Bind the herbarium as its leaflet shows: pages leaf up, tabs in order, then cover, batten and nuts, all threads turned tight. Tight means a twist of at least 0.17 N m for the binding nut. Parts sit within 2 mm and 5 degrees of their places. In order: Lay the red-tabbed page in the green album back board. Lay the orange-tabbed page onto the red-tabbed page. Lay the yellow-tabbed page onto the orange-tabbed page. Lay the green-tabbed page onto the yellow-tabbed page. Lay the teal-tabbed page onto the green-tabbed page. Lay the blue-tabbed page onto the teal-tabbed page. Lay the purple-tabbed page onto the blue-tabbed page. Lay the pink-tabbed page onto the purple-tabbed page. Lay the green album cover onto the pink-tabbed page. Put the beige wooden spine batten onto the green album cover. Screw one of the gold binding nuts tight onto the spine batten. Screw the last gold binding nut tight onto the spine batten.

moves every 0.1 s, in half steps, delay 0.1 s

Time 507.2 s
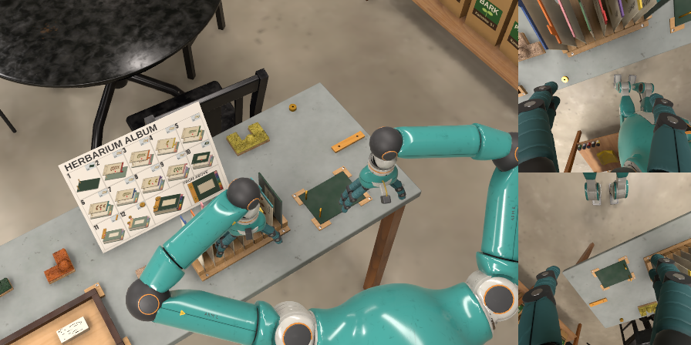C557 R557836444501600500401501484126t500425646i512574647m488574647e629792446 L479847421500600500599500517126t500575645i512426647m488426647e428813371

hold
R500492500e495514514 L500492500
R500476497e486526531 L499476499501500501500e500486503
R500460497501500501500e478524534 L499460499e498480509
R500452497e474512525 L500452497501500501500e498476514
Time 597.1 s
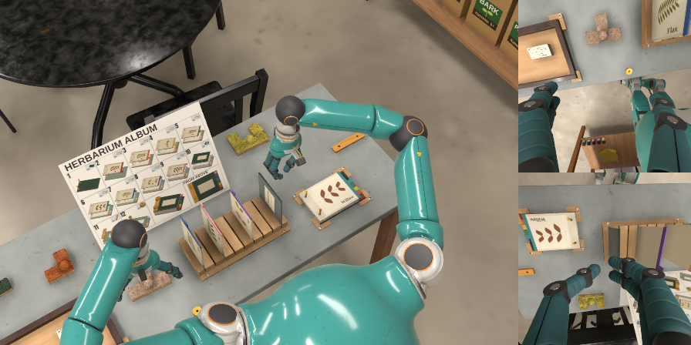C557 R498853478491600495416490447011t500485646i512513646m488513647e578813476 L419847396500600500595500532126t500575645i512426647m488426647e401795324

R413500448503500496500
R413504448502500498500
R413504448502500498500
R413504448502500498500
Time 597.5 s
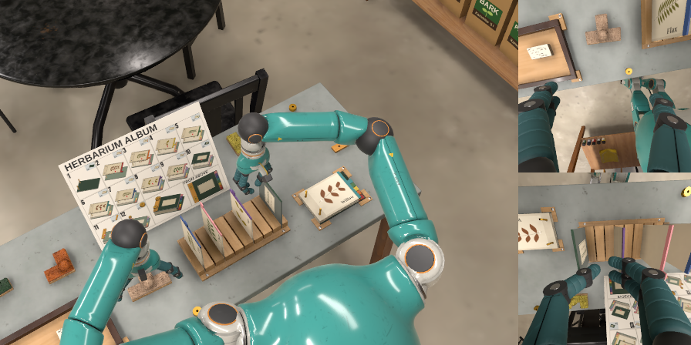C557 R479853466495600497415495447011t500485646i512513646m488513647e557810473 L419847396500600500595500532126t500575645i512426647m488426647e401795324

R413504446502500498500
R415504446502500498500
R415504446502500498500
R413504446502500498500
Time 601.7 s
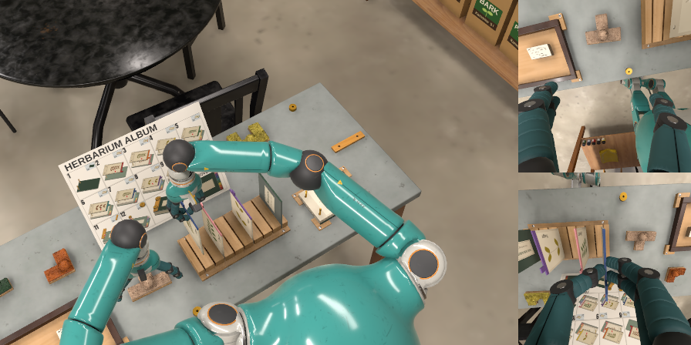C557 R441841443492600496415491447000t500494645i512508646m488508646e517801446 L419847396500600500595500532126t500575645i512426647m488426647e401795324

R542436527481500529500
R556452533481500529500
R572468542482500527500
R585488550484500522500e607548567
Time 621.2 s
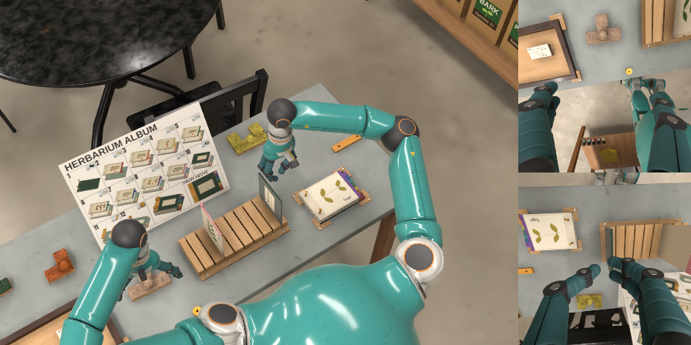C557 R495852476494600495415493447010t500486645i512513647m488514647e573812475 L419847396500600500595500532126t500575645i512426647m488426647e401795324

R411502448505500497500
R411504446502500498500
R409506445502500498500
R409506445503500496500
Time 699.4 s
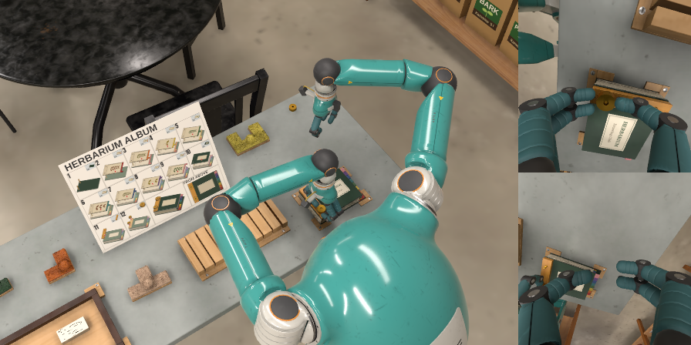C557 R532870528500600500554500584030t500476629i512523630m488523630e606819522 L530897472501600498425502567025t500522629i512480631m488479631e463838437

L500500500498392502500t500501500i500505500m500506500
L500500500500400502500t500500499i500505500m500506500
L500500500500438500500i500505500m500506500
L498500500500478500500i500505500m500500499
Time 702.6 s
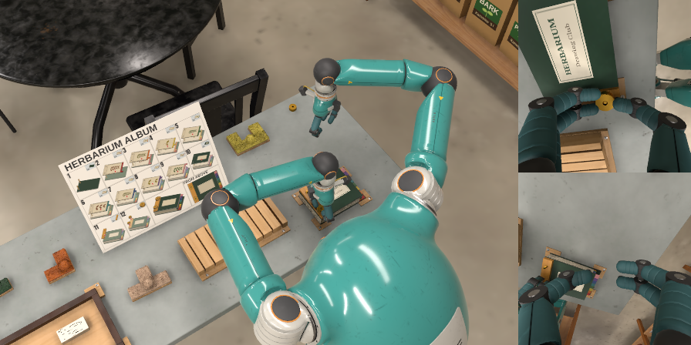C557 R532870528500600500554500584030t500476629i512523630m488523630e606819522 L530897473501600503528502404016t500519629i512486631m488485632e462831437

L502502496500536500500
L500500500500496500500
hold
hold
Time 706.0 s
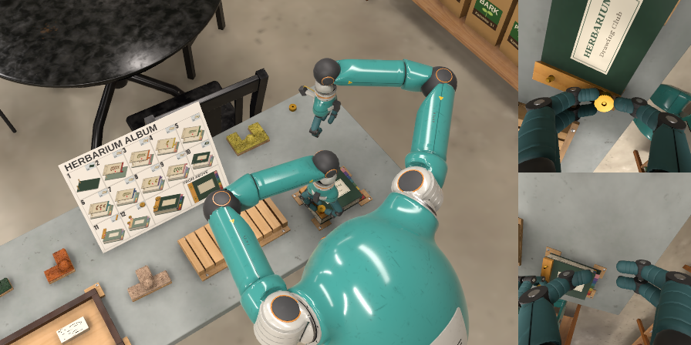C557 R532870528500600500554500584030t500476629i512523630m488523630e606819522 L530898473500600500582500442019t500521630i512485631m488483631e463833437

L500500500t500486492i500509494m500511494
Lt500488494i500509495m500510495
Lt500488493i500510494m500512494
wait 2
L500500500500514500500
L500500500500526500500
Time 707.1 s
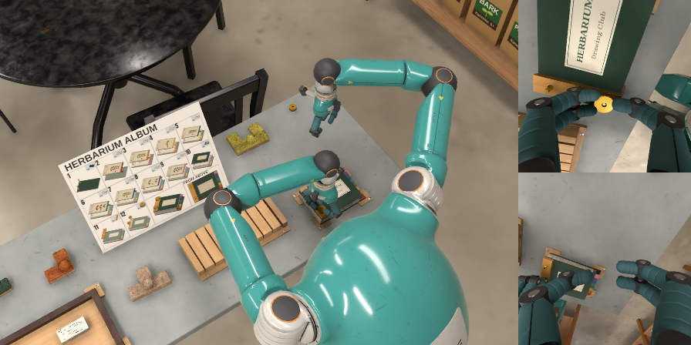C557 R532870528500600500554500584030t500476629i512523630m488523630e606819522 L530898473499600500568500427016t500518629i512486630m488483630e464832437

L500500500500522498500
L500500500500516500500
L500500500500512500500
L500500500500510500500
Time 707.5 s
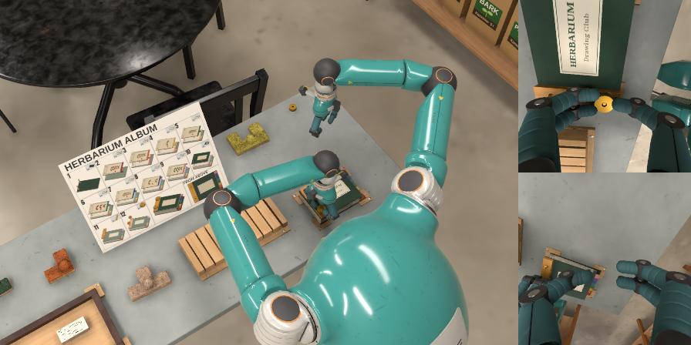C557 R532870528500600500554500584030t500476629i512523630m488523630e606819522 L530898473499600500555500417016t500518629i512486630m488484630e463832437

L502500500500510498500
L502500502500510500500
hold
L502500500500504500500
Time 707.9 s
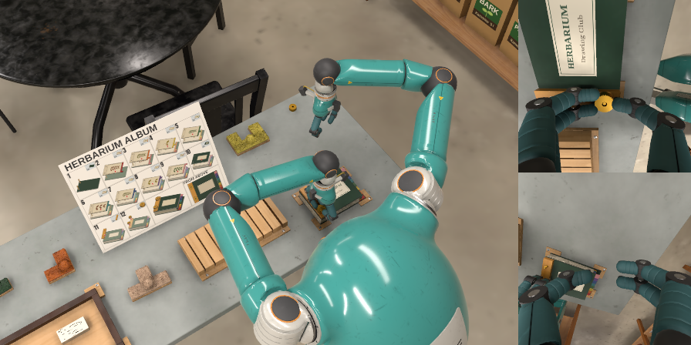C557 R532870528500600500554500584030t500476629i512523630m488523630e606819522 L530897473500600500549501413016t500518629i512486630m488484630e463832437

hold
hold
R495504514500506500500t500497500i500504500m500504500 Lt500491495i500508496m500509495
R488508531500514500500 Lt500499500i500501500m500501500
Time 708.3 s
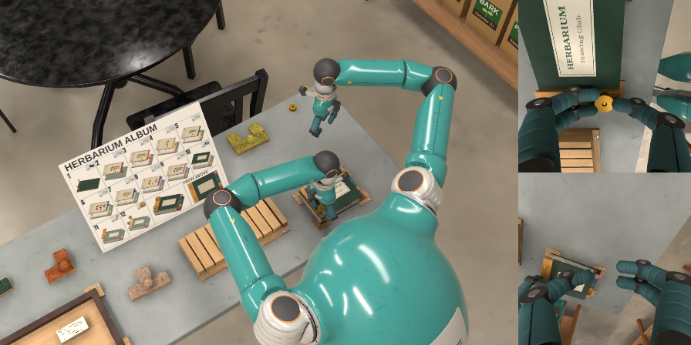C557 R532870528500600500554500584030t500476629i512523630m488523630e606819522 L530897473499600500548501412016t500518629i512486630m488484630e463832437

R481512551500522500500 L502492502t500502500i500499500m500499500
R474516565500530500500 L500482502t500501500
R467520576500534500500 L500470500t500502500i500498500m500498500
R465522584502538500500 L498460498t500505500i500492500m500494500
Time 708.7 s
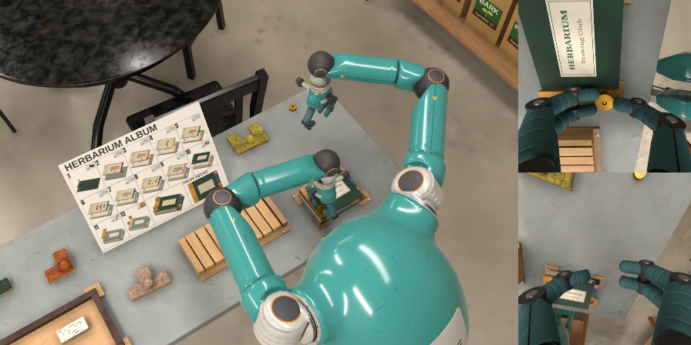C557 R528872538500600500567500574036t500473629i512526630m488526630e600822524 L530896473500600500548501412018t500519629i512485630m488483631e463831437

R465522588502540500500 L486444493
R464522588502540500500 L473434482
R462522588502540500500 L450444467t500501501
R463524586502540500500 L429462454
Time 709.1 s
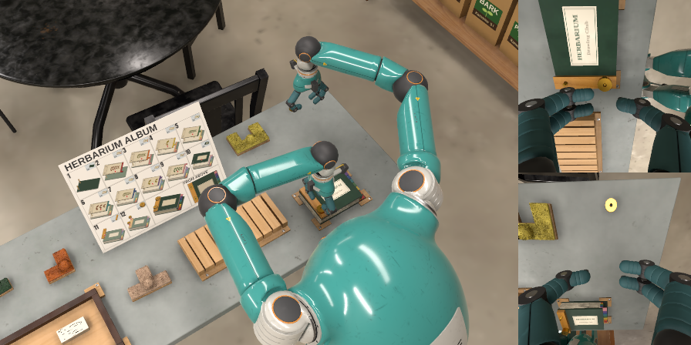C557 R521877558500600499586500551036t500473629i512527630m488526630e587827526 L527884471500600501548501412028t500524629i512478630m488478631e460824436

R465534580502536500500 L417474447
R470546568502530500500 L413478445
R481558543504520500500 L415480445498500500500
R491558519504508500500 L415482445
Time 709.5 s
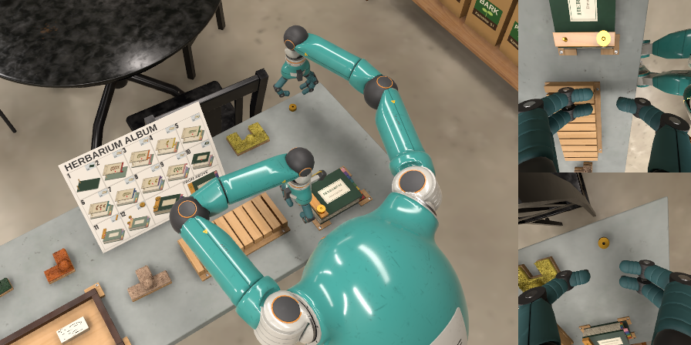C557 R513885575500600498596500526036t500473629i512527630m488526630e567831524 L510877460500600501548501412029t500524630i512477630m488477631e443821424

R500548508502502500500 L417480445
R500530504 L419480445
R500514500 L427484451e453486419
L438488460
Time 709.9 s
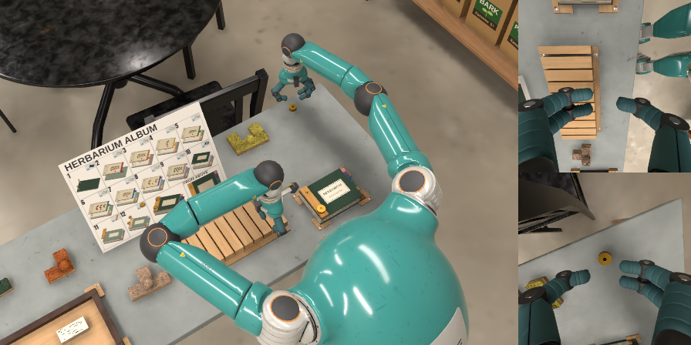C557 R513895578500600499597500522036t500473629i512527630m488526630e563836523 L491872448501600500548500412029t500524630i512477630m488477631e428820405

L458490473
R500500502 L473492482
L487496491
hold
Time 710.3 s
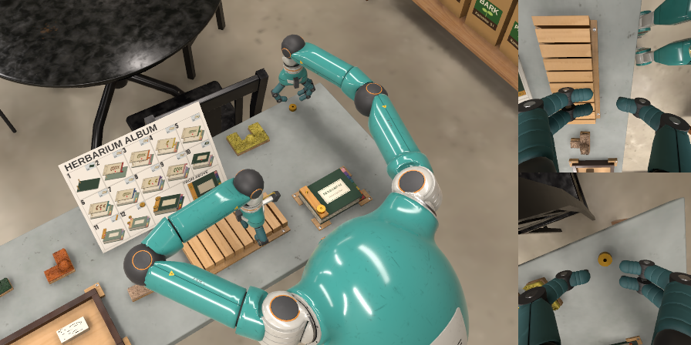C557 R513896578500600500597500522036t500473629i512527630m488526630e563836524 L481870441501600500548500412029t500524630i512477630m488477631e422818393

hold
hold
R500516500i500499500
R500534500
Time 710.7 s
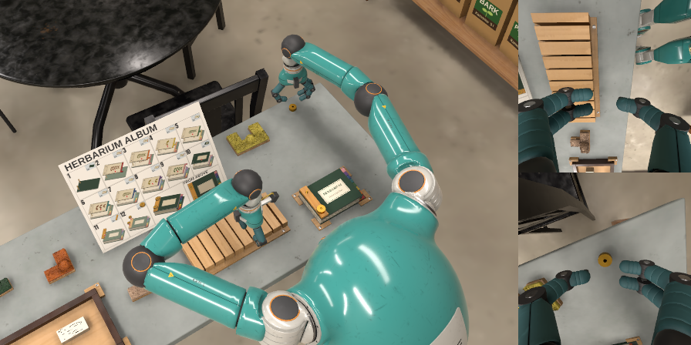C557 R512896578500600500597500523036t500473629i512527630m488526630e563836523 L481870441501600500548499412029t500524630i512477630m488477631e422818393

R500544500
R500540500
R500534500
R500526500
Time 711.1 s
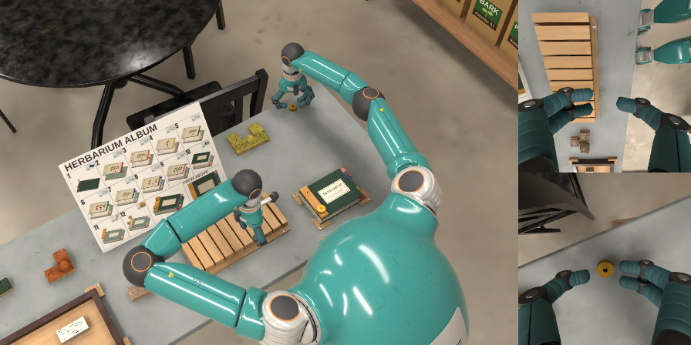C557 R513905578500600500597500523036t500473629i512526630m488526630e562840523 L481870441501600500548499412029t500524630i512477630m488477631e422818393

R500514500
hold
R500500500
Rt500504500i500496500m500496500
Rt500505500m500495500
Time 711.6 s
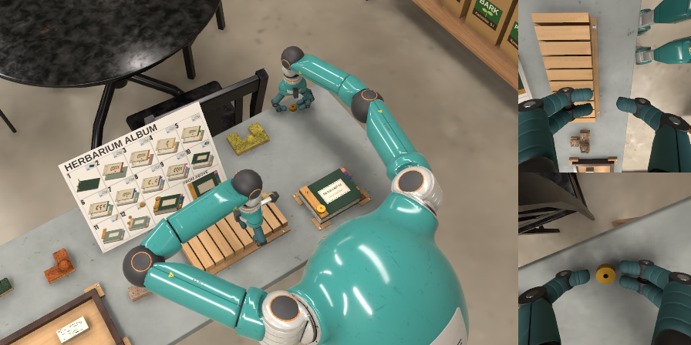C557 R512908578500600500597500523036t500473629i512526630m488526630e561842522 L481870441501600500548499412029t500524630i512477630m488477631e422818393

Ri500495500
Rt500503500i500496500m500495500
Rt500502500i500496500m500495500
Rt500502500i500496500m500495500
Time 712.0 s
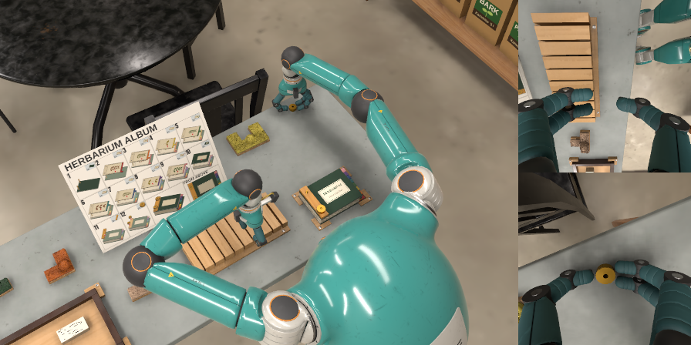C557 R513908578500600500597500523025t500478630i512520630m488521630e562842522 L481870441501600500548499412029t500524630i512477630m488477631e422818393

Rt500503500i500496500m500495500
Rt500504500i500496500m500495500
Rt500504500i500496500m500495500
Rt500499500i500496501m500501500
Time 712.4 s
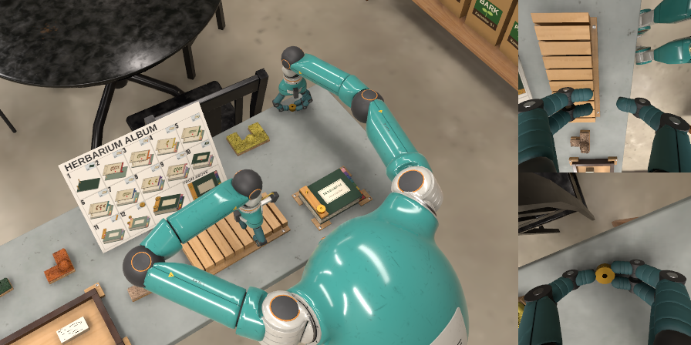C557 R513908578500600500597500523018t500480630i512516630m488516631e562842522 L481870441501600500548499412029t500524630i512477630m488477631e422818393

Rt500501499i500499500m500499499
Rt500504497i500498498m500496498
Rt500506497i500497498m500495498
Ri500497498
Rt500506498i500496498m500495498
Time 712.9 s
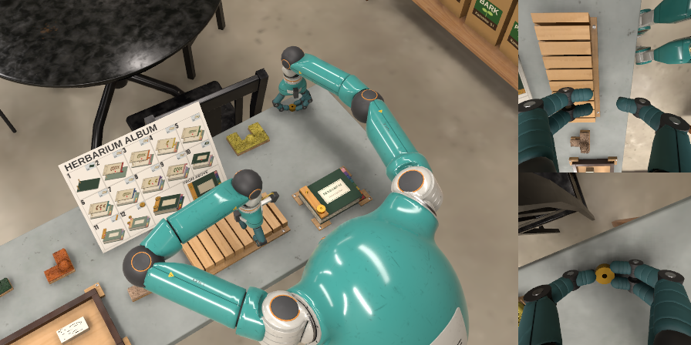C557 R513908578500600500597500523017t500481629i512515630m488515630e562842522 L481870441501600500548499412029t500524630i512477630m488477631e422818393

hold
hold
R500488500t500505498
R500474500
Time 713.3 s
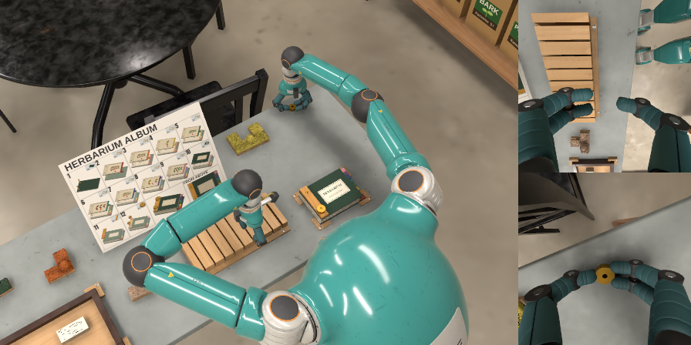C557 R513907578500600500597500523016t500482629i512515630m488515631e562842522 L481870441501600500548499412029t500524630i512477630m488477631e422818393

R500458500
R500446500
R500426498
R500416492500492500500
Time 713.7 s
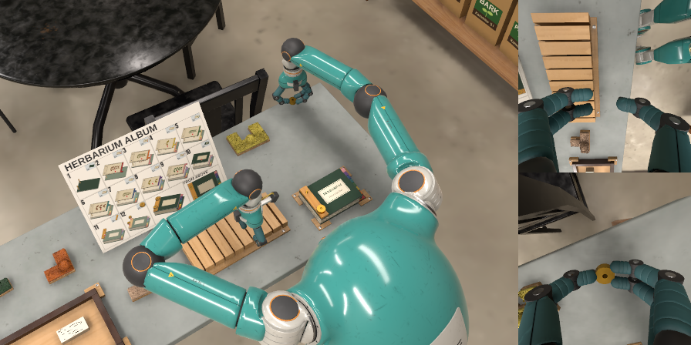C557 R513897578500600500597500523016t500482629i512515630m488515631e563837523 L481870441501600500548499412029t500524630i512477630m488477631e422818393

R502426468500468500500
R508448440500444500500
R511474421500426500500i500495497m500494497
R510492410498414502500t500506498i500494497m500493497
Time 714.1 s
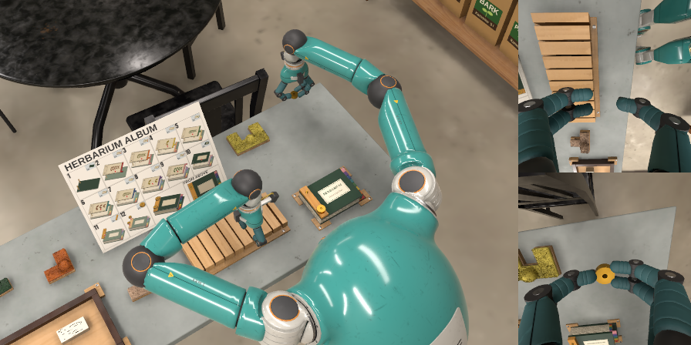C557 R513883569500600501586500551016t500482629i512515630m488515631e572830525 L481870441501600500548499412029t500524630i512477630m488477631e422818393

R510500404496410500500
R510502404498410500500t500507497i500493497
R510502406498410500500
R510502404496410500500e530490498
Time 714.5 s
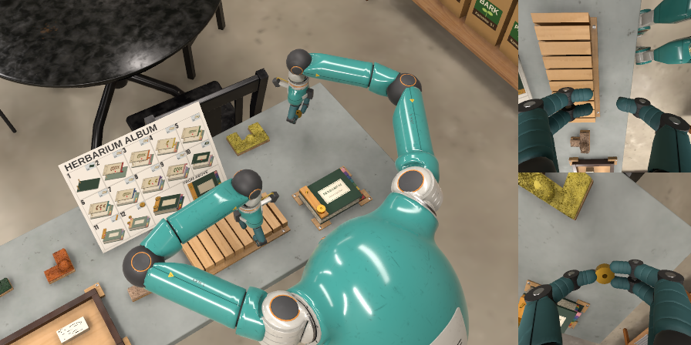C557 R515882548500600501535499594016t500482629i512515631m488515631e585830526 L481870441501600500548499412029t500524630i512477630m488477631e422818393

R508500404496410500500
R506500406498410500500
R508502406498410500500
R508502406496410500500
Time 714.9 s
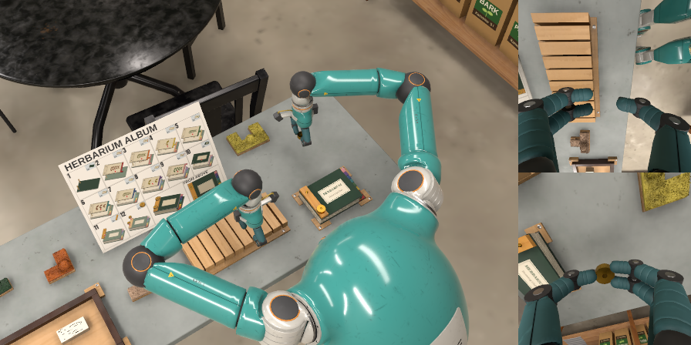C557 R517882526500600501467499594016t500481629i512515631m488515631e591828525 L481870441501600500548499412029t500524630i512477630m488477631e422818393

R508500406496412500500
R508500408498412500500
R506500408498412500500
R506502410498414500500e476502503
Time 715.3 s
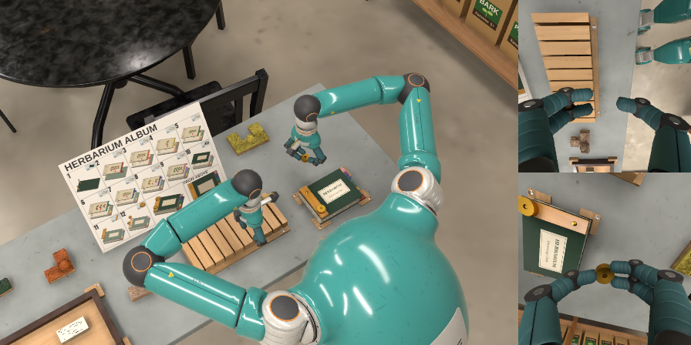C557 R519883506500600500414500552016t500481629i512515631m488515631e591829526 L481870441501600500548499412029t500524630i512477630m488477631e422818393

R505508422498426500500
R504516438498442500500
R502522464498466500500t500506498i500494496
R501524486498486500500t500504498i500495496m500494497
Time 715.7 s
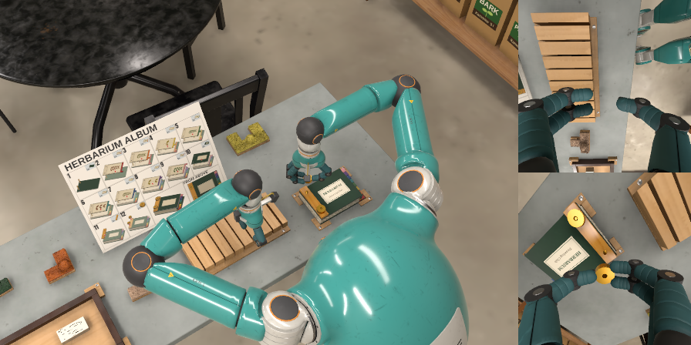C557 R520885490500600500400500503016t500481629i512515631m488515631e585831526 L481870441501600500548499412029t500524630i512477630m488477631e422818393

R502516498
Ri500495497
hold
hold
hold
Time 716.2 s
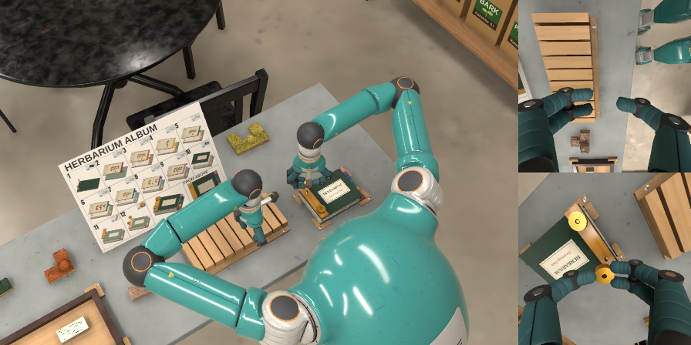C557 R520888489500600499400500500016t500481629i512515630m488515631e584833526 L481870441501600500548499412029t500524630i512477630m488477631e422818393

hold
R500500500
R498504498
R498508498502500500500
R498510498
R498510496
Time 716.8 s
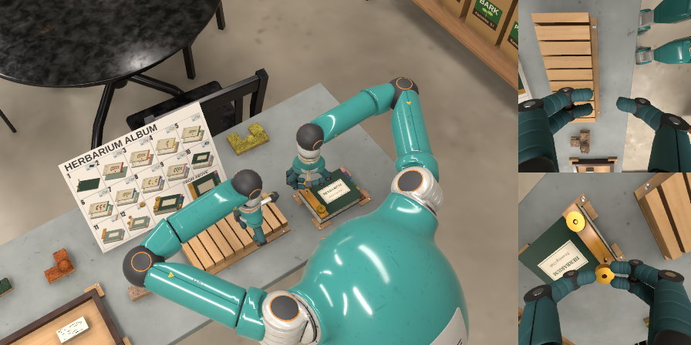C557 R519889489500600500400500500016t500481629i512515630m488515631e584834526 L481870441501600500548499412029t500524630i512477630m488477631e422818393

R498510496
R498508498
R498508498
R498510498
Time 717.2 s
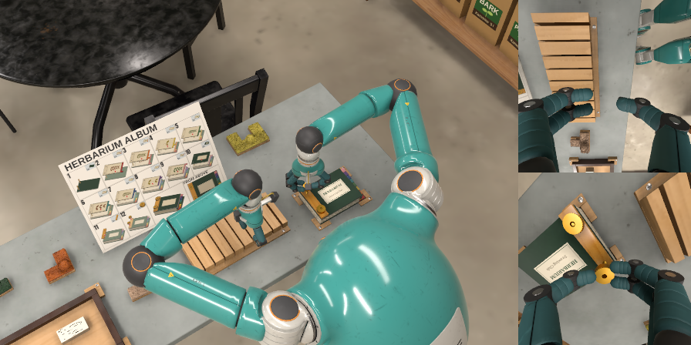C557 R519891488500600500400500500016t500481629i512515630m488515631e583835526 L481870441501600500548499412029t500524630i512477630m488477631e422818393

R498510498
R498510498
R500510500
R500510500
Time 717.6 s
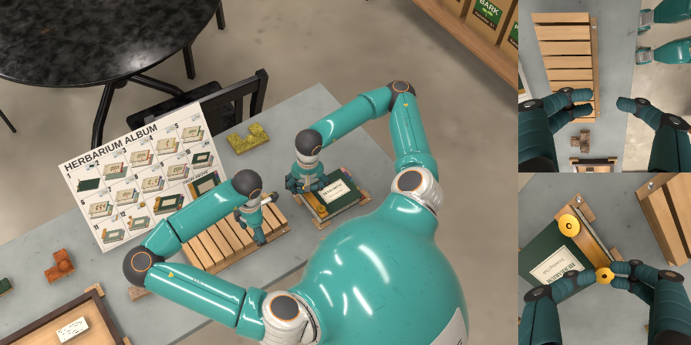C557 R519893488500600500400500500016t500481629i512515630m488515631e582836526 L481870441501600500548499412029t500524630i512477630m488477631e422818393

R500510500
R500510500
R500510500
R500508500
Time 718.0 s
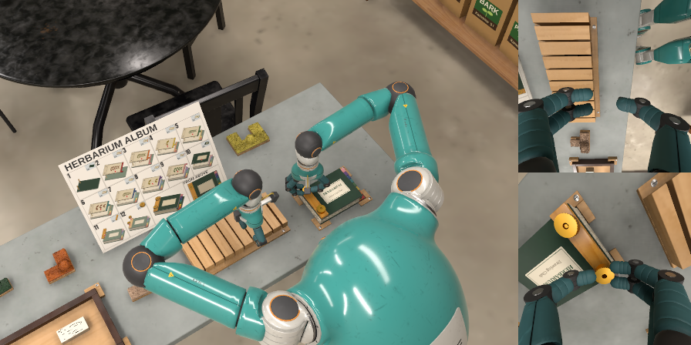C557 R519896488500600500400500500016t500481629i512515630m488515631e583838526 L481870441501600500548499412029t500524630i512477630m488477631e422818393

R500504500
Rt500506498
R500500500t500507498i500495498
hold
Rt500507497
Rm500494497
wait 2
R500500500502546500500t500506498i500496498m500495498
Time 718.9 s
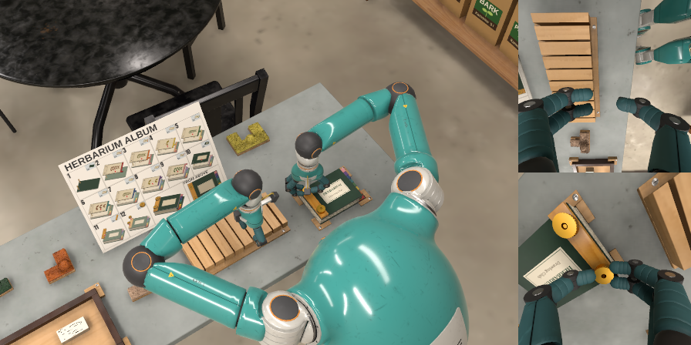C557 R519896488500600500400500500017t500480630i512514630m488514630e583838526 L481870441501600500548499412029t500524630i512477630m488477631e422818393

R500500500502592500500
R500500500500608500500t500506497m500495497
R500500500500610500500t500507497i500495498m500494497
R500502500500610500500t500508496i500495497m500493496
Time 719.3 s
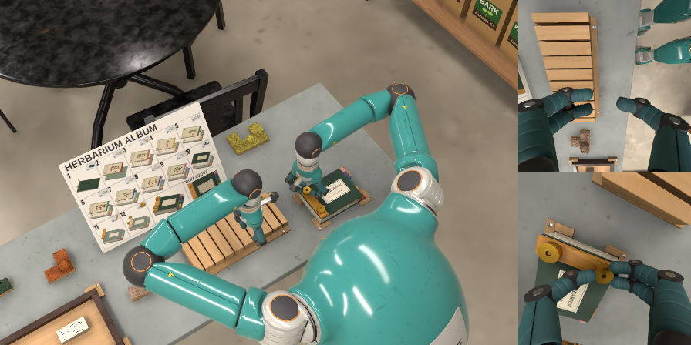C557 R519896488500600500421500561017t500480630i512514630m488515631e583839526 L481870441501600500548499412029t500524630i512477630m488477631e422818393

R498502500500608500500i500494497
R498500500500608498500e496502500
R498500498502608500500
R498500498502608500500
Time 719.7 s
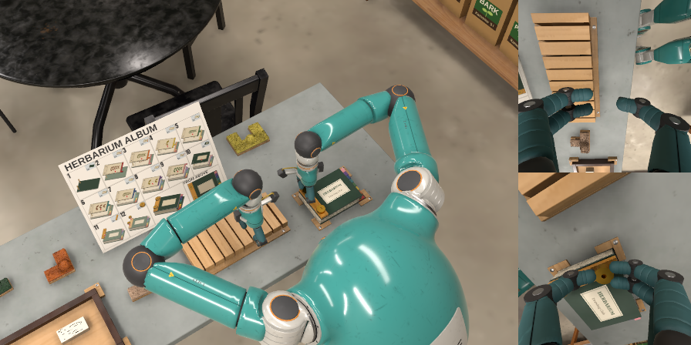C557 R519896488501600500492500600016t500481630i512514630m488515631e583841525 L481870441501600500548499412029t500524630i512477630m488477631e422818393

R500500500500608500500
R500500500500610500500
R500500500502610500500
R500502500502608500500e502502500
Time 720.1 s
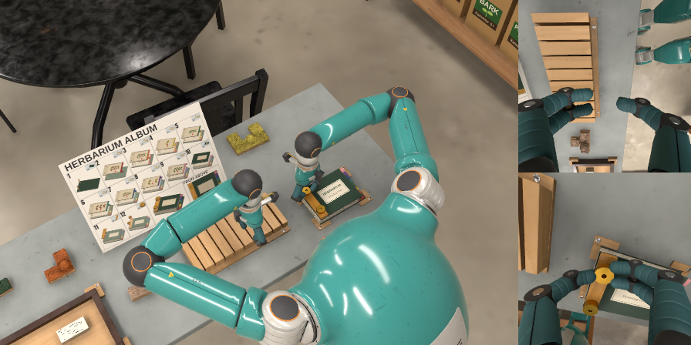C557 R519896488500600499568500573016t500481630i512514630m488515631e583842525 L481870441501600500548499412029t500524630i512477630m488477631e422818393

R500502502500608500500
R500500502500610500500
R500500502502610500500
R500502500502608500500
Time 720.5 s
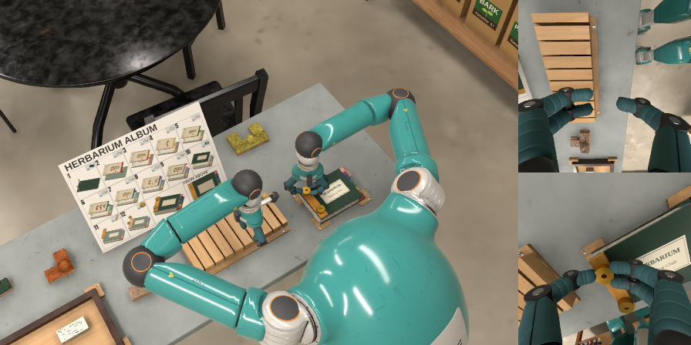C557 R519896488500600499600500499016t500481630i512514630m488515631e583843525 L481870441501600500548499412029t500524630i512477630m488477631e422818393

R500502500502608500500
R500500500500610500500
R500500500500610500500e502504500
R500502500502608500500
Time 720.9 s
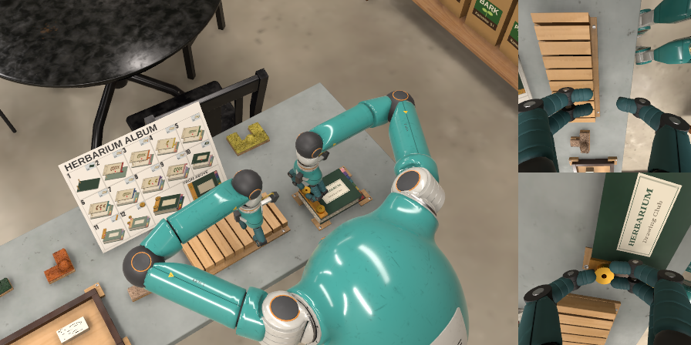C557 R519896488500600499566500425016t500481630i512514630m488515630e583846525 L481870441501600500548499412029t500524630i512477630m488477631e422818393

R500502502502608500500
R500500502502610500500
R500502500502610500500t500506497i500496498m500494497
R500502500502608500500t500502499i500498499m500498499
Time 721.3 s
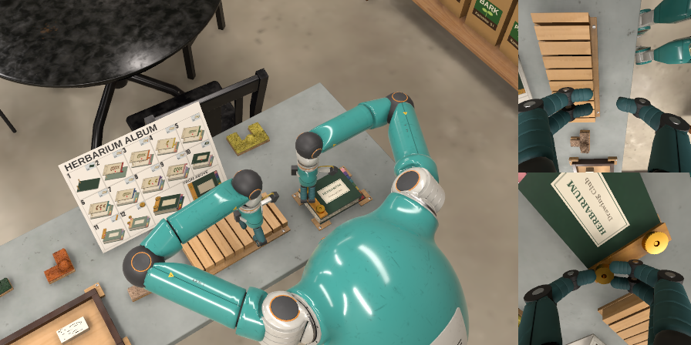C557 R519896488500600500489500401016t500481630i512514630m488515630e583847524 L481870441501600500548499412029t500524630i512477630m488477631e422818393

R500502500500592500500t500499500i500501500m500501500
R500502500500516500500t500498500i500502500m500502500e502496500
R500500500500436500500t500497500i500504500m500504500
R500500500500400500500i500503500m500503500
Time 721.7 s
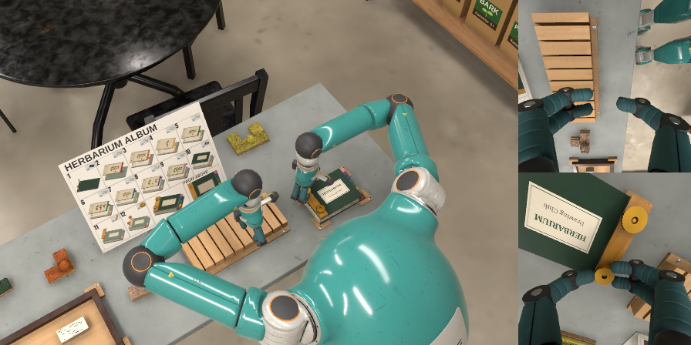C557 R519897488500600500456500410020t500479630i512516630m488516631e583849524 L481869441501600500548499412029t500524630i512477630m488477631e422818393

R502500500498392500500
R500500502498392500500t500500499i500502500m500502500
R500500502500392500500t500501500
R500500500500392500500i500502501
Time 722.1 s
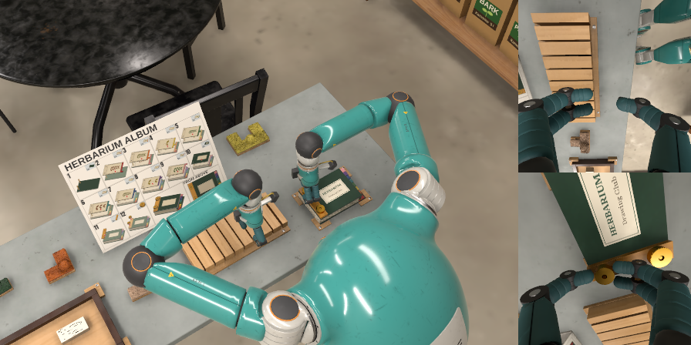C557 R519897488500600500536500407024t500477629i512519630m488519631e583847524 L481870441501600500548499412029t500524630i512477630m488477631e422818393

R498500500498390500500t500501500
R498500500498392500500
R500498500498392500500e500486504
R500498500500392500500
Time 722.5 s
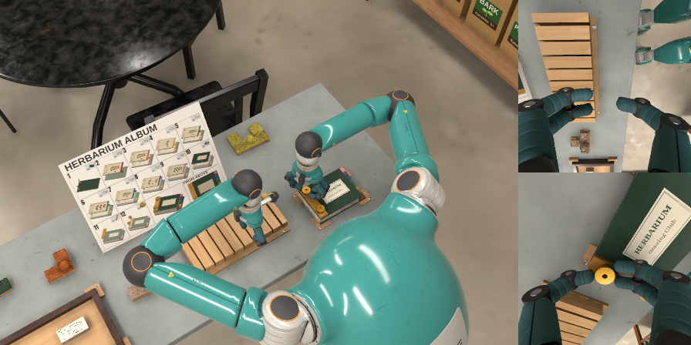C557 R519897488500600499593500463024t500478630i512520631m488520631e583845525 L481870441501600500548499412029t500524630i512477630m488477631e422818393

R500500500500392500500
R500500500498392500500
R500500500498392500500
R500500502500392500500
